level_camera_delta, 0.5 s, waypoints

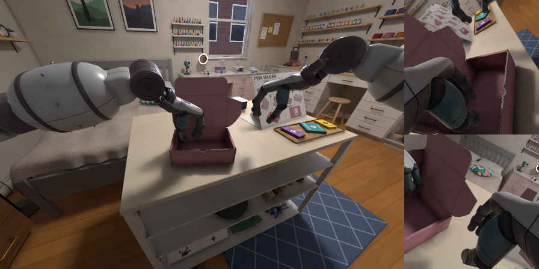R 238 214 484, -19 98 -1, -49 -9 87, 40, tips 22 28 153, 30 88 154, 6 88 154. L -44 284 443, -2 100 7, -78 3 -63, 25, tips 21 -35 153, 30 -81 155, 6 -81 155. Base. Head 1 32. Camera 1183, 0 53 85, 100 0 0

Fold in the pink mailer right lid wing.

R488510572499542500499t500500500m500499500 L500559511500500500499t500500500i500500500m500500500 B500500500 E500500
